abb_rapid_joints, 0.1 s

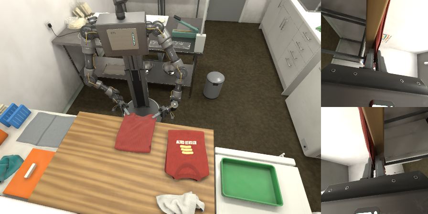R joints 24 17 -96 72 57 0 -47, 501 -19 9, 85 53 0, -1 0 -100, 6. L joints 34 33 -98 52 48 41 -18, 545 192 8, 54 -84 0, 1 1 100, 7. Torso joints 901. Base. Camera 1303 254 1143, -61 0 -79, 4 100 -3
T_ROB_R: MoveAbsJ [23.7,17.0,-96.3,71.6,56.8,0.0,-46.8], vmax, fine, tool0;
T_ROB_R: g_MoveTo 6.3;
T_ROB_L: MoveAbsJ [33.8,32.7,-97.6,52.4,47.6,40.8,-17.7], vmax, fine, tool0;
T_ROB_L: g_MoveTo 6.8;
Set_torso [901.2];
Set_base [0.0,0.0,0.0];

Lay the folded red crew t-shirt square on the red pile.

T_ROB_R: MoveAbsJ [24.7,18.8,-96.2,76.5,54.8,-3.7,-46.8], vmax, fine, tool0;
T_ROB_R: g_MoveTo 5.3;
T_ROB_L: MoveAbsJ [36.6,35.7,-100.9,58.7,45.0,36.3,-17.8], vmax, fine, tool0;
T_ROB_L: g_MoveTo 5.5;
